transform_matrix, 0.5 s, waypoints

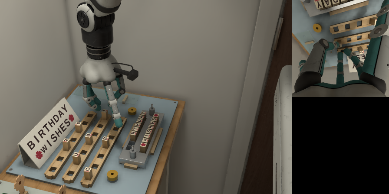R 573 -225 66, 0 1 -100, 91 42 0, 21, tips 0 -18 146, 113 -37 129, 10 15 147, -11 15 147, -113 -37 129. Base. Camera 234 445 597, 25 -78 -57, -95 -31 0
matrix: -0.422 0.907 -0.003 0.573 0.907 0.422 0.007 -0.225 0.008 0.000 -1.000 0.066; gripper: 0.021; thumb: 0.000 -0.018 0.146; index: 0.113 -0.037 0.129; middle: 0.010 0.015 0.147; ring: -0.011 0.015 0.147; little: -0.113 -0.037 0.129
base: 0.000 0.000 0.000

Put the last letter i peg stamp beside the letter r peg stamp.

matrix: -0.422 0.907 -0.001 0.574 0.907 0.422 -0.001 -0.224 0.000 -0.002 -1.000 0.041; index: 0.113 -0.037 0.130; middle: 0.010 0.014 0.146; little: -0.112 -0.036 0.130
base: 0.000 0.000 0.001
